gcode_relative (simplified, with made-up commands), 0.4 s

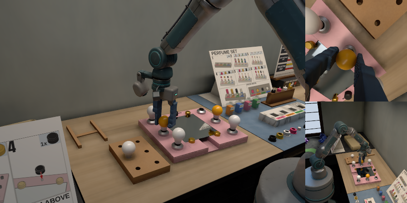R 547 187 77, 0 0 -100, 83 55 0, 43. Base. Camera -196 572 514, 83 -40 -39, -42 -91 4

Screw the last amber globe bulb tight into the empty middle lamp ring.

G91 G1 X2.9 Y-13.8 Z-0.4 A-0.1 B0.3 C-38.3 S34.0
